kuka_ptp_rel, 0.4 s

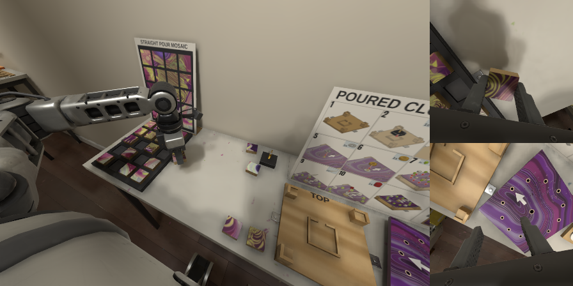R joints 78 87 -71 133 -85 96 3, 297 -324 131, 0 0 -100, 69 -72 0, 58. L joints 64 70 -68 124 81 -93 7, 354 281 65, 0 0 -100, -70 -71 0, 41. Torso joints 375. Base. Head 25 44. Camera 114 35 432, 65 30 -69, 42 -91 0

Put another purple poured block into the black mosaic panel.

L: PTP_REL {A1 -3.37, A2 7.93, A3 2.08, A4 -8.27, A5 1.65, A6 4.48, A7 19.31}
L: GRIP(30.9)
